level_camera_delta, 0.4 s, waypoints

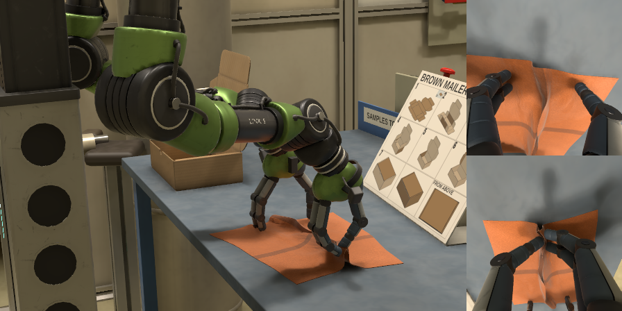R 165 494 1277, 0 100 0, -93 0 -36, 0, tips 0 -9 143, 12 8 144, -12 8 144. L 87 515 1505, 0 100 0, 91 0 42, 101, tips 0 59 147, 12 -60 147, -12 -59 147. Base. Camera 536, -1 25 97, 100 4 0

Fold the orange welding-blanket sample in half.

R500501500500498500500t500514494i500489495m500489496 L501500502500494500488t500493500i500507500m500508500 B500501500
